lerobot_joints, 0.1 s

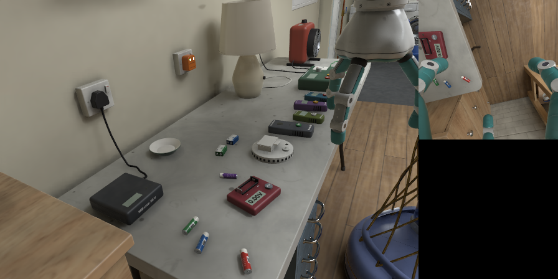R joints 1 22 -29 8 -20 -36 -41, 695 295 284, 0 0 -100, 2 100 0, 124, tips 0 -70 147, 61 35 147, -60 35 147. Torso joints 757. Camera 992 627 471, -17 -87 -46, -97 23 -9
{"j1.pos": 0.9, "j2.pos": 22.5, "j3.pos": -28.5, "j4.pos": 7.6, "j5.pos": -19.6, "j6.pos": -35.5, "j7.pos": -40.6, "grip.pos": 87, "thumb_x.pos": 0.0, "thumb_y.pos": -69.7, "thumb_z.pos": 146.8, "index_x.pos": 60.5, "index_y.pos": 34.9, "index_z.pos": 146.9, "middle_x.pos": -60.5, "middle_y.pos": 34.9, "middle_z.pos": 146.9, "t1.pos": 757.4}

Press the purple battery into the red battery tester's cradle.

{"j1.pos": 8.0, "j2.pos": 21.2, "j3.pos": -30.5, "j4.pos": 7.8, "j5.pos": -22.8, "j6.pos": -35.4, "j7.pos": -41.5, "grip.pos": 75, "thumb_x.pos": 0.0, "thumb_y.pos": -63.7, "thumb_z.pos": 146.8, "index_x.pos": 50.5, "index_y.pos": 29.9, "index_z.pos": 146.9, "middle_x.pos": -50.5, "middle_y.pos": 29.9, "middle_z.pos": 146.9, "t1.pos": 758.2}
